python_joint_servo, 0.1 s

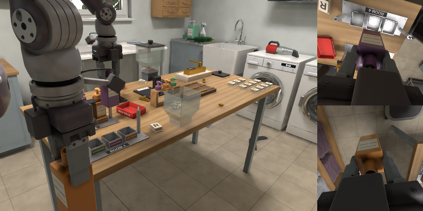R joints 63 2 37 127 1 14 110, 167 -398 272, 0 0 -100, -9 100 0, 50. L joints -25 38 17 85 0 41 -62, 468 -6 271, 0 0 -100, -100 -5 0, 50. Torso joints 886. Base. Camera 68 -714 521, 62 67 -40, 75 -67 3
right.servo_j([1.105, 0.034, 0.641, 2.215, 0.023, 0.252, 1.920])
right.gripper.move(0.050)
left.servo_j([-0.443, 0.664, 0.291, 1.475, 0.001, 0.708, -1.074])
left.gripper.move(0.050)
torso.move(0.886)
base.move(0.000, 0.000, 0.000)

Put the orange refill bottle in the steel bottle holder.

right.servo_j([1.103, 0.032, 0.640, 2.217, 0.025, 0.252, 1.920])
right.gripper.move(0.044)
left.servo_j([-0.495, 0.757, 0.332, 1.439, 0.004, 0.603, -1.077])
left.gripper.move(0.044)
